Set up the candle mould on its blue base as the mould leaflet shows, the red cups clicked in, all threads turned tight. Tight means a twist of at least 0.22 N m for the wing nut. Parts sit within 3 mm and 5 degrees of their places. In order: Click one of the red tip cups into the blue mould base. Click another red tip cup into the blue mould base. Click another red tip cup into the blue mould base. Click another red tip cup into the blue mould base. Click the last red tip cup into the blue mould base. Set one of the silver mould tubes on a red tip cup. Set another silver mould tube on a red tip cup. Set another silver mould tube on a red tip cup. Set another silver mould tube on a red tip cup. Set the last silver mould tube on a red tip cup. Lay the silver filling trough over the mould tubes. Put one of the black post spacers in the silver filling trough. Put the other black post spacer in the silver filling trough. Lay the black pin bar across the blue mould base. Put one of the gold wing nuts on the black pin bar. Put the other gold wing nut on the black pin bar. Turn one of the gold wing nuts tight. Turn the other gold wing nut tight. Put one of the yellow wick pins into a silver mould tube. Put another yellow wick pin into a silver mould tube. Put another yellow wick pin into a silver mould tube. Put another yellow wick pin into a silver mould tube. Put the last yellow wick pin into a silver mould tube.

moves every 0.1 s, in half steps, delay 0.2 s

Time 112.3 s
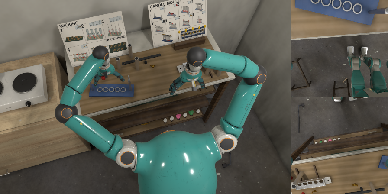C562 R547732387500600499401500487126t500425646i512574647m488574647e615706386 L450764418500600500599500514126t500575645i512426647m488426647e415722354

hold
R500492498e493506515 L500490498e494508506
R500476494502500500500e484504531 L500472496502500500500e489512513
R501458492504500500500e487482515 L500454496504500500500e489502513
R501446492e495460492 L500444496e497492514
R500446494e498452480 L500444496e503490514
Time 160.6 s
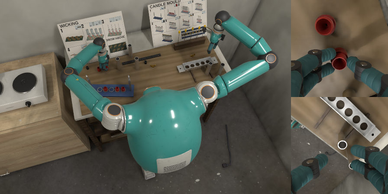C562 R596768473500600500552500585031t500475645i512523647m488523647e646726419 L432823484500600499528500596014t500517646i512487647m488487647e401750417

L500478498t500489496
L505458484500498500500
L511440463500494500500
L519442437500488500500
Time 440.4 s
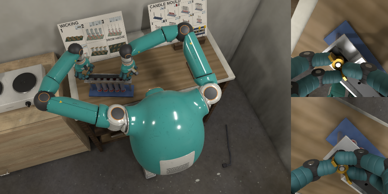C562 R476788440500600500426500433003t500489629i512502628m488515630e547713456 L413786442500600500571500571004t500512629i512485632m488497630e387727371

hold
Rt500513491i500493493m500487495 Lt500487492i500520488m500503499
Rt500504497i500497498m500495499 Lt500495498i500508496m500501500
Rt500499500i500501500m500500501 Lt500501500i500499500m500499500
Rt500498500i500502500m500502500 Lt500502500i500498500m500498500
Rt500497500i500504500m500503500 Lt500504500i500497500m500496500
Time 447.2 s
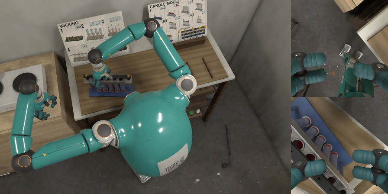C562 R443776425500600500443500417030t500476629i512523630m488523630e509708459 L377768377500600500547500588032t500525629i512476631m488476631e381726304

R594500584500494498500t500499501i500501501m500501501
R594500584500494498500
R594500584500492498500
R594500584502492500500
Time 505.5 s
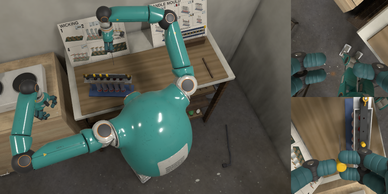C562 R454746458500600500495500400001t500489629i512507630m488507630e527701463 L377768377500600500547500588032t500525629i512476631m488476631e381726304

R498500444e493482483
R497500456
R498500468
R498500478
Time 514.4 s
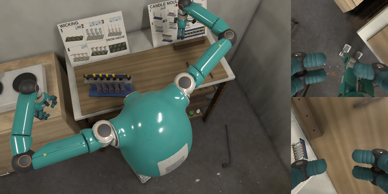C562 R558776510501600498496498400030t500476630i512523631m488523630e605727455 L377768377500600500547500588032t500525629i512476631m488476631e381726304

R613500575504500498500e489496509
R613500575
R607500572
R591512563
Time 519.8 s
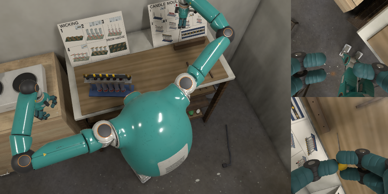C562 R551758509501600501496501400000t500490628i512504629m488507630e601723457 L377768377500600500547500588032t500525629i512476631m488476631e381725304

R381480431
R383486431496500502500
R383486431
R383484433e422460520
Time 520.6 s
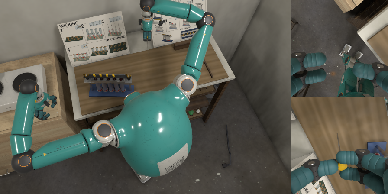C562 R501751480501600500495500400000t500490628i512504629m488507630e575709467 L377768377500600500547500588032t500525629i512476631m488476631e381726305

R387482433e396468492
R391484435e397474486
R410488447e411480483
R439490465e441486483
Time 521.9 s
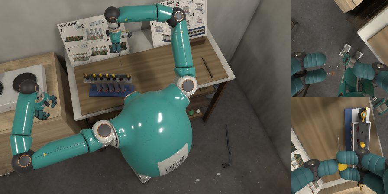C562 R463746456500600500495500400000t500490628i512504629m488507630e537698463 L377768377500600500547500588032t500525629i512476631m488476631e381726304

R492498453
R495498465
R496498478
R497498486
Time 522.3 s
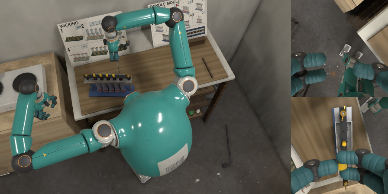C562 R461745443500600501495501400000t500490628i512504629m488507630e534694459 L377768377500600500547500588032t500525629i512476631m488476631e381726304

hold
R500500498
R500500500498500500500
hold
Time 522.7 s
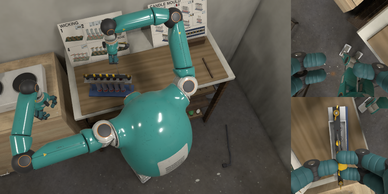C562 R461745439500600501495501400000t500490628i512504629m488507630e532694458 L377768377500600500547500588032t500525629i512476631m488476631e381726304

hold
hold
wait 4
R506502500
R510504501
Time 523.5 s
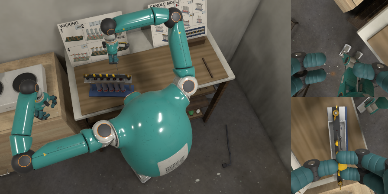C562 R461745439500600500495500400000t500490628i512504629m488507630e532694458 L377768377500600500547500588032t500525629i512476631m488476631e381726304

R508504501
R502504500
R500506500
R500506500
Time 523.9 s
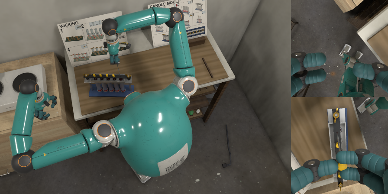C562 R462745439500600500495500400000t500490628i512504629m488507630e534694459 L377768377500600500547500588032t500525629i512476631m488476631e381726304

R500506500
R500508500
R500510502
R500508502
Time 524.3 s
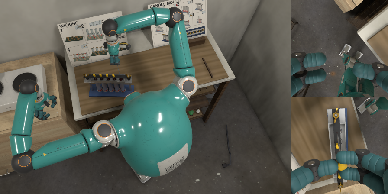C562 R462747439500600500495500400000t500490628i512504629m488507630e534694459 L377768377500600500547500588032t500525629i512476631m488476631e381726304

hold
R500502500
hold
hold
R500520502
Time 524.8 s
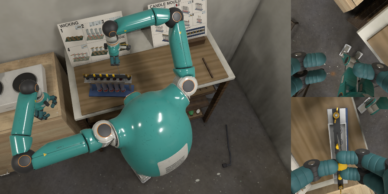C562 R462748439500600500495500400000t500490628i512504629m488507630e534695460 L377768377500600500547500588032t500525629i512476631m488476631e381726304

R500542506496500500500
R499564510494500500500
R499576510494500500500
R500580506494500502500e498526520
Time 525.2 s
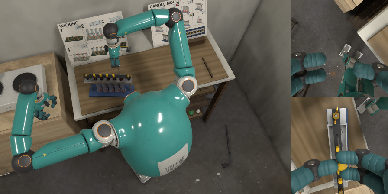C562 R462754440500600498495498400000t500490628i512504629m488507630e534697461 L377768377500600500547500588032t500525629i512476631m488476631e381726304

R500574504
R500556502498500500500
R500542500
R500520500
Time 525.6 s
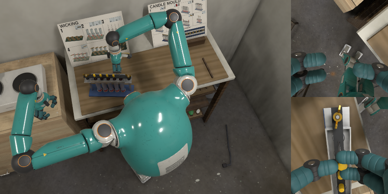C562 R462771441500600495495495400000t500490628i512504629m488507630e533702466 L377768377500600500547500588032t500525629i512476631m488476631e381726304

R500506500
hold
hold
R502506502
R502514502
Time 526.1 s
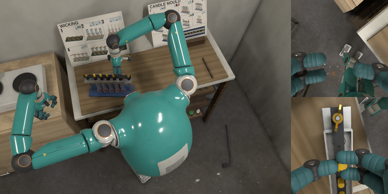C562 R462775441501600494495494400000t500490628i512504629m488507630e532705467 L377768377500600500547500588032t500525629i512476631m488476631e381726304

R502520502
R500524500
R500526500
R500526500
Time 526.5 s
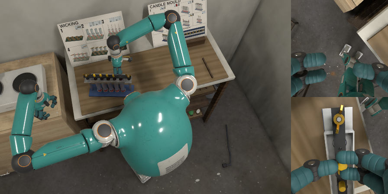C562 R462777442501600494495494400000t500490628i512504629m488507630e532706468 L377768377500600500547500588032t500525629i512476631m488476631e381726304

R500526500
R500526500
R500520500
R500514500
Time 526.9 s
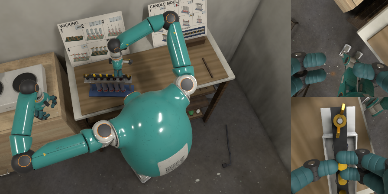C562 R462783441501600494495494400000t500490628i512504629m488507630e531708469 L377768377500600500547500588032t500525629i512476631m488476631e381726304

R500508500
hold
hold
Rt500502499i500501500m500498499
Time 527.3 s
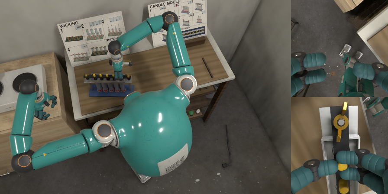C562 R462786441501600494495494400000t500490628i512504629m488507630e530709470 L377768377500600500547500588032t500525629i512476631m488476631e381726304

Rt500493502i500511501m500508501
Rt500483502i500518502m500515501
Rt500479501i500521501m500519501
Rt500484500i500519501m500519500
Ri500513500
Ri500507500m500506500
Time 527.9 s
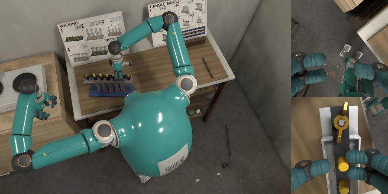C562 R462787442501600494495494400025t500477630i512518631m488519631e530709470 L377768377500600500547500588032t500525629i512476631m488476631e381726304

hold
hold
hold
R500490500
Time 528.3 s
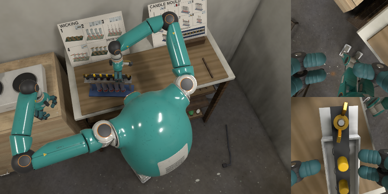C562 R462787442501600494495494400045t500468629i512530631m488531631e530709470 L377768377500600500547500588032t500525629i512476631m488476631e381726304

R500476500
R510454505
R529430514
R554428528
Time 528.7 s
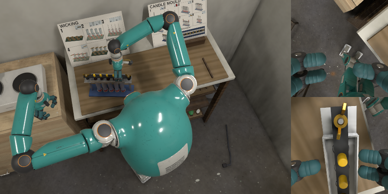C562 R463783442501600494495494400045t500468629i512531631m488531631e531708469 L377768377500600500547500588032t500525629i512476631m488476631e381726304

R581450544502500500500
R600470554504500500500
R608480559e618508499
R608486559502500498500e615514489
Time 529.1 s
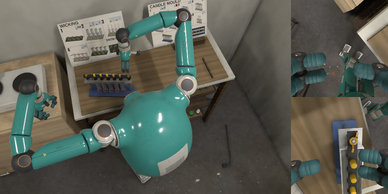C562 R476770449500600495495495400045t500468629i512531631m488531631e545705469 L377768377500600500547500588032t500525629i512476631m488476631e381726304

R608486559504500498500
R610486559
R610486559504500498500
R606488558
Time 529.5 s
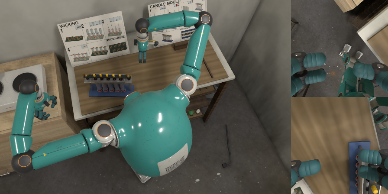C562 R500767462500600497495497400045t500468629i512531631m488531631e572709468 L377768377500600500547500588032t500525629i512476631m488476631e381726305

R600488556504500498500
R583490547
R558492533
R531496516
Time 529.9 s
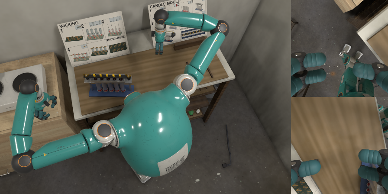C562 R522764474500600499495499400045t500468629i512531631m488531631e593717461 L377768377500600500547500588032t500525629i512476631m488476631e381726304

R511498507
hold
R498500500
hold
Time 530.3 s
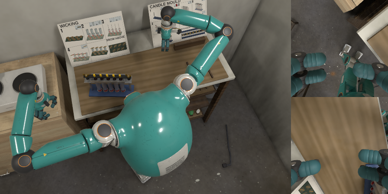C562 R528763477500600500495500400045t500468629i512531631m488531631e599720458 L377768377500600500547500588032t500525629i512476631m488476631e381726304

hold
hold
hold
hold
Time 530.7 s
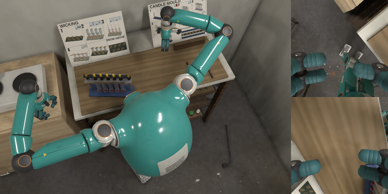C562 R528763477500600500495500400045t500468629i512531631m488531631e599720458 L377768377500600500547500588032t500525629i512476631m488476631e381726304

hold
hold
hold
hold
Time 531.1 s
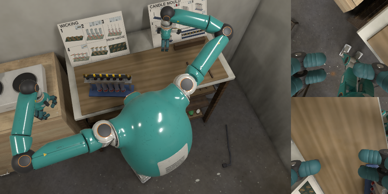C562 R528763477500600500495500400045t500468629i512531631m488531631e599720458 L377768377500600500547500588032t500525629i512476631m488476631e381726304

hold
hold
hold
hold
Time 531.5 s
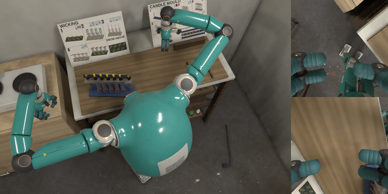C562 R528763477500600500495500400045t500468629i512531631m488531631e599720458 L377768377500600500547500588032t500525629i512476631m488476631e381726304

done
